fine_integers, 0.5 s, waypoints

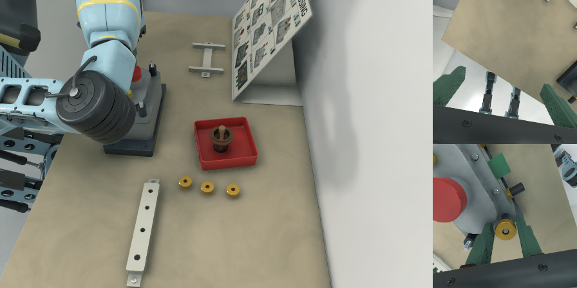R 400 -187 126, 2 -1 -100, -79 62 -2, 33. L 471 82 233, 0 0 -100, 0 -100 0, 110. Base. Camera 337 -944 661, 26 61 -75, 94 -33 5
40022,-18651,12615,-13685,28151,-180,3300,47118,8175,23345,31408,7,15,11000,0,0,0

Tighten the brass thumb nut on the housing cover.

39986,-18564,12700,4166,30999,-85,27,47120,8184,23351,31407,8,15,11000,31,-15,0
